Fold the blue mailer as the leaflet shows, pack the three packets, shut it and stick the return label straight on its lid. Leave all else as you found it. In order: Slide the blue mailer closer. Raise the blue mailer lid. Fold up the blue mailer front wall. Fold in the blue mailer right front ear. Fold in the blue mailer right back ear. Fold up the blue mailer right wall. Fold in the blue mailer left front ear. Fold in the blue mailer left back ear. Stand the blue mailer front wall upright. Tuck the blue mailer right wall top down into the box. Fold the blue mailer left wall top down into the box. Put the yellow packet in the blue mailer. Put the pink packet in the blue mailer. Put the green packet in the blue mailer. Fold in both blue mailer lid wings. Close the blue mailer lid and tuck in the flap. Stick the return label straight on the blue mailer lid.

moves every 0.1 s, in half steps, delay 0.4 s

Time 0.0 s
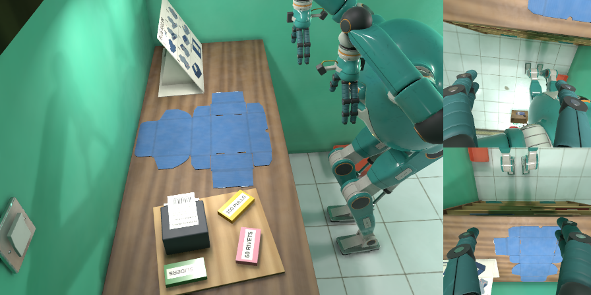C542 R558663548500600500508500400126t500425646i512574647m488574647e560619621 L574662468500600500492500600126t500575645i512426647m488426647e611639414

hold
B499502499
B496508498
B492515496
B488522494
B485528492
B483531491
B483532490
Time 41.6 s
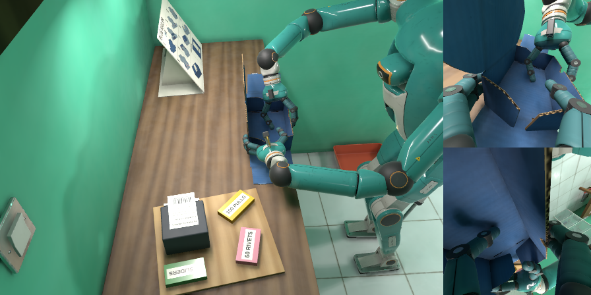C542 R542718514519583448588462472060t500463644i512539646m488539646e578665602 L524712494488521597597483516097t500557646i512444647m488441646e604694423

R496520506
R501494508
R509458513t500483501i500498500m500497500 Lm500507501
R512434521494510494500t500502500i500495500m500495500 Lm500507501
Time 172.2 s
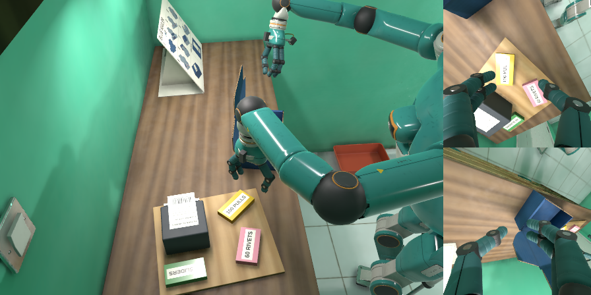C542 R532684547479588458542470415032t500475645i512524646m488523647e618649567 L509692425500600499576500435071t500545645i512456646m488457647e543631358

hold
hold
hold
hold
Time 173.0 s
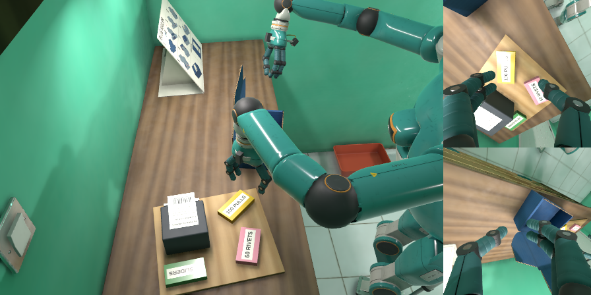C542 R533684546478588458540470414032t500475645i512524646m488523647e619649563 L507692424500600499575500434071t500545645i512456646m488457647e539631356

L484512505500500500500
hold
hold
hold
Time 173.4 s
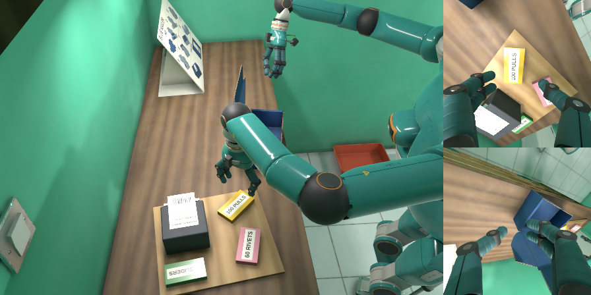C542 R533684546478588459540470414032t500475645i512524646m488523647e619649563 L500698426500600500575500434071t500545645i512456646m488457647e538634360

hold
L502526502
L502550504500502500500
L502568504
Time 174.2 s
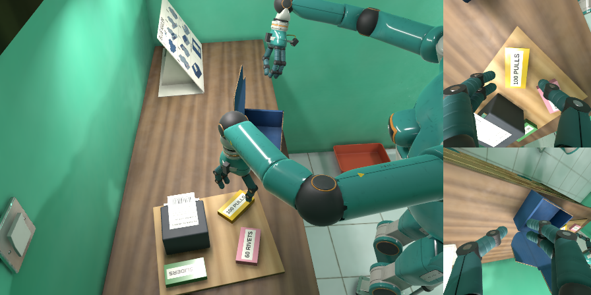C542 R533684546478588458540470414032t500475645i512524646m488523647e619649563 L499705427500600500574500433071t500545645i512456646m488457647e537638362

L500520500t500493500i500506500m500505500
L500510500t500498500i500502500
Lt500498500i500501500m500501500
Lt500487498i500510499m500510499
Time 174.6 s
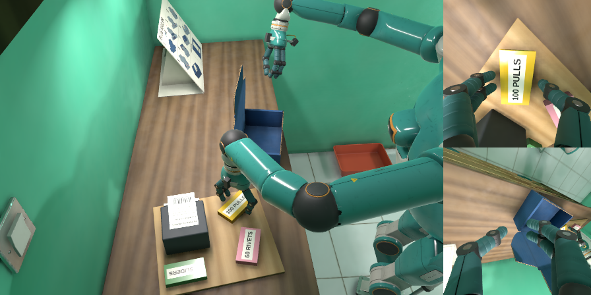C542 R533684546478588459540470414032t500475645i512524646m488523647e619649563 L499719427500600500574500433068t500543645i512458646m488458647e536644364

Lt500476494i500519497m500519496
Lt500471490i500523494m500524494
Lt500475492i500521495m500521495
Lm500521495
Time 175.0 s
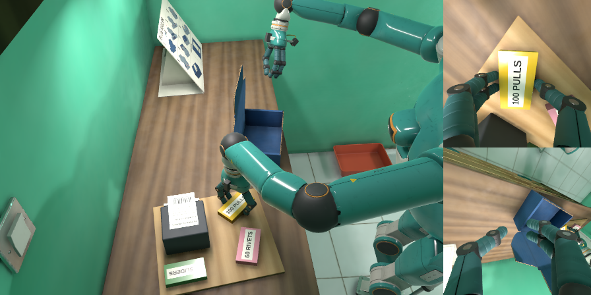C542 R533684546478588459540470414032t500475645i512524646m488523647e619649563 L499721427500600500574500433056t500536645i512463646m488463647e536645364

L500492500t500477494i500519496m500520496
L500452500t500478494i500518496m500518496
L500406500t500482495i500516497m500516497
L502380500i500515497m500515497
L502390500
L500432502m500516497
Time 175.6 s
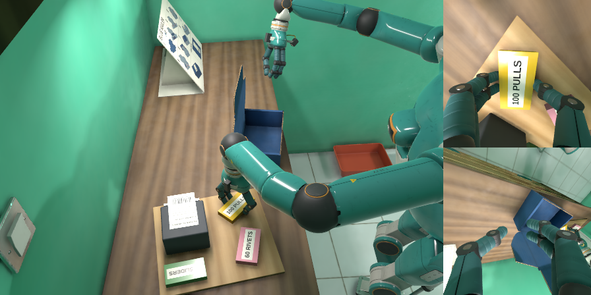C542 R533684546478588458540469414032t500475645i512524646m488523647e619649563 L499720427500600500574499433050t500533645i512466646m488466646e536645364

L500478500
Le500492500
hold
hold
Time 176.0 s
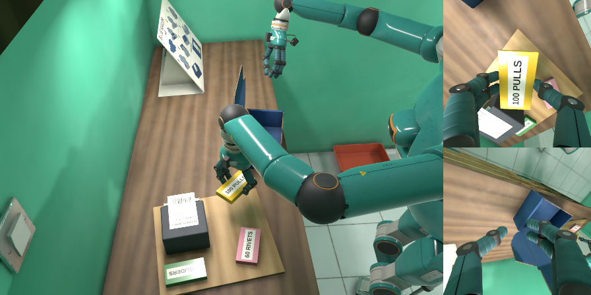C542 R533683546478588458540470414032t500475645i512524646m488523647e619649563 L499697427500600500574500433050t500533645i512466646m488466646e537636362

hold
hold
L545494510500524500500
L588490525500550500500
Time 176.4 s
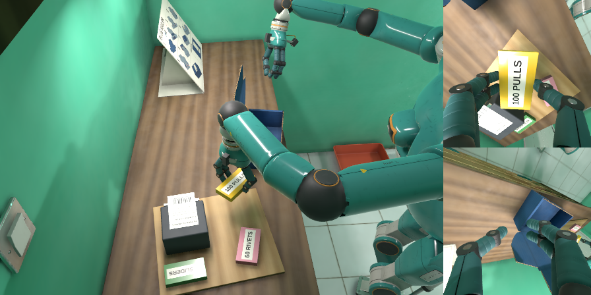C542 R533684546478588458540470414032t500475645i512524646m488523647e619649563 L499696427500600500575500433050t500533645i512466646m488466646e537634362

L600488550500558500500
L592490578500558500500
L572490610500558500500e481498587
L552492632500558500500e483500619
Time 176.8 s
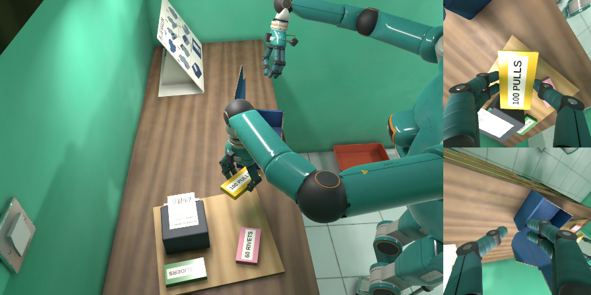C542 R533684546478588458540470414032t500475645i512524646m488523647e619649563 L506695429500600500566500425050t500533645i512466646m488466646e537634361

L532494647500558500500e491506642
L514500652500556500500e504508651
L498512650500546500500e520514652
L489524642500534502500e534520647
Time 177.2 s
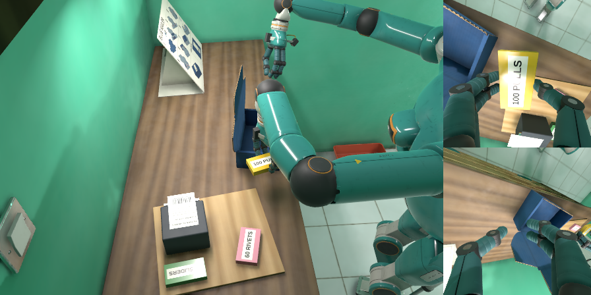C542 R533684546478588459540470414032t500475645i512524646m488523647e619649563 L523693448500600500527500404050t500533645i512466646m488466646e535633370

L483554613502518502500e541532622
L484584579
L485598543
L491602515
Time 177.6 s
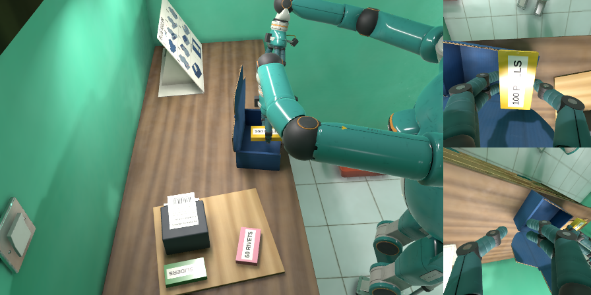C542 R533684546478588459540470414032t500475645i512524646m488523647e619649563 L526695481501600499489500401050t500533645i512466646m488466646e536635402

L494578502
L496548498t500485497i500512498m500512498
L498518498t500495499i500504499m500504499
Lt500501500i500499500m500499500
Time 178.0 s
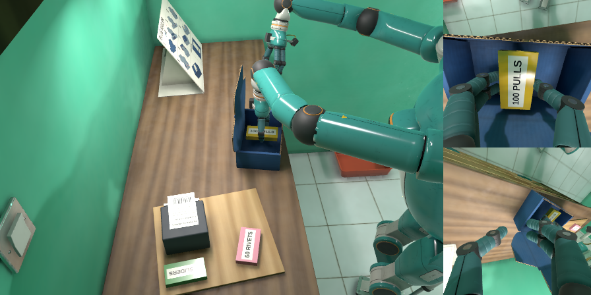C542 R533684546478588459540470414032t500475645i512524646m488523647e619649563 L523713496501600500484500401050t500533645i512466646m488466646e544645424

Lt500502500i500498500m500498500
Lt500503500i500497500m500497500
L500500500t500504500i500496500m500496500
Lt500509500i500492500m500492500
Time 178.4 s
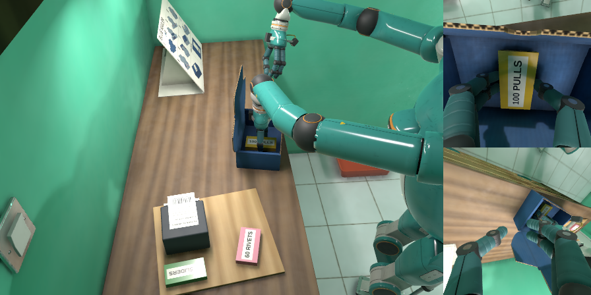C542 R533684546478588459540470414032t500475645i512524646m488523647e619649563 L523722496500600500484500401052t500534645i512465646m488465647e546652425

hold
hold
Li500498500m500498500
L500496500
L500470500
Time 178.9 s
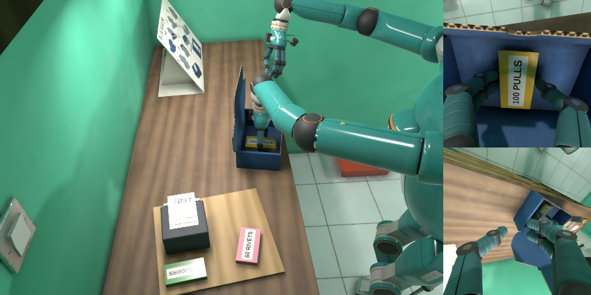C542 R533684546478588458540470414032t500475645i512524646m488523647e619649563 L523722496500600500484500401065t500541645i512459646m488459647e546652425

L500442498
L503420490e485450483
L508412477e478444468
L510418451
L514434425500498498500
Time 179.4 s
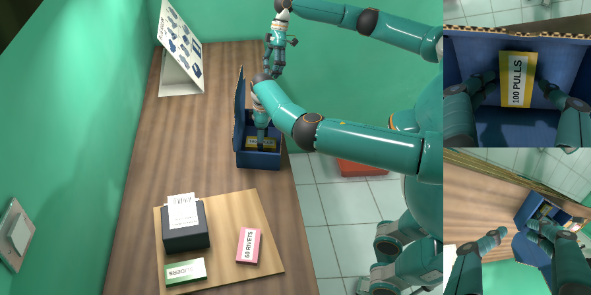C542 R533684546478588458540469414032t500475645i512524646m488523647e619649563 L523719496500600500484500401072t500545645i512456646m488456647e545650425

L512450401500482498500
L509466382498462498500
L500478370498448498500e480478372
L493486361498440498500e493478365
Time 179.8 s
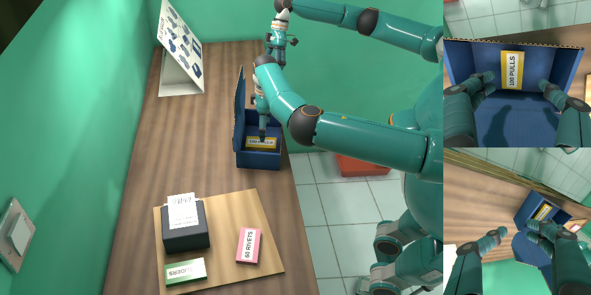C542 R533684546478588458540469414032t500475645i512524646m488523647e619649563 L524702490500600500484500401072t500545645i512456646m488456647e540640416

L485492358498438498500e505484364
L477494358500438498500e517486365
L469498357500438496500e526490374
L465496363500438498500e537486383
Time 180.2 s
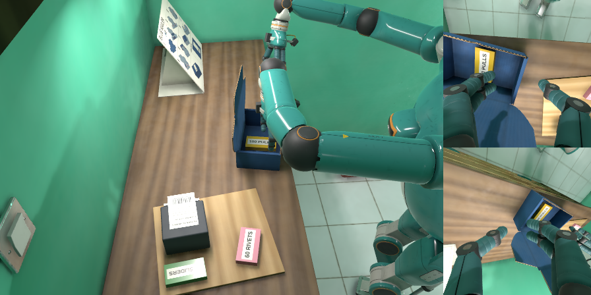C542 R533684546478588458540469414032t500475645i512524646m488523647e619649563 L526693466499600501509501400072t500545645i512456646m488456647e534634391

L462498373498438498500e542486399
L459502378498440498500e543486415
L459506386498440498500
L458510396500438500500
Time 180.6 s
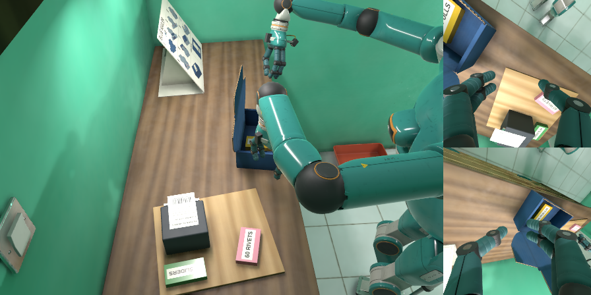C542 R533684546478588458540469414032t500475645i512524646m488523647e619649563 L521692435500600501553501415072t500545645i512456646m488456647e538631361

L463526411500438500500
L470538427500444500500
L481526458500466500500
hold
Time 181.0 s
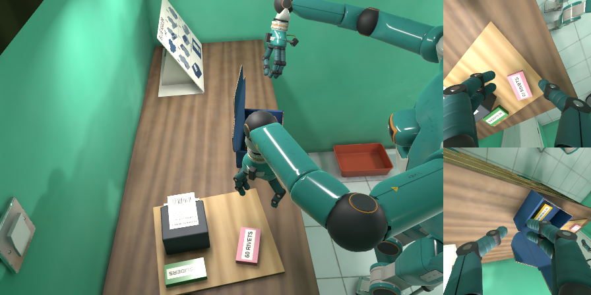C542 R533684546478588458540470414032t500475645i512524646m488523647e619649563 L513692408500600500585500448072t500545645i512456646m488456647e547628341

hold
hold
L500500500
hold
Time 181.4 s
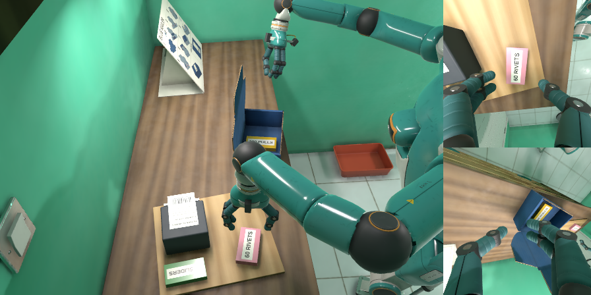C542 R533684546478588458540470414032t500475645i512524646m488523647e619649563 L506698393500600501599500484072t500545645i512456646m488456647e552629334

L500514502
L498538506500502500500
L498560506
L500572504500504500500
